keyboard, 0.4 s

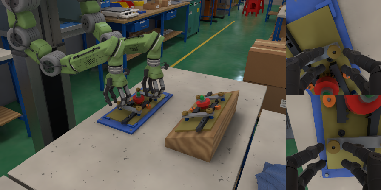R -112 539 984, 0 100 0, 85 0 -53, 32, tips 18 -24 147, 18 24 147, -18 23 146, -18 -23 146. L 50 540 1076, 0 100 0, 59 0 -81, 32, tips 18 24 146, 18 -24 147, -18 -23 146, -18 23 146. Base. Camera 598, 0 45 89, 100 0 0

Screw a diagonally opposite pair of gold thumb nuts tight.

R> d16 s2 q51 L> d14 s7 q51 middle 0 -1 0
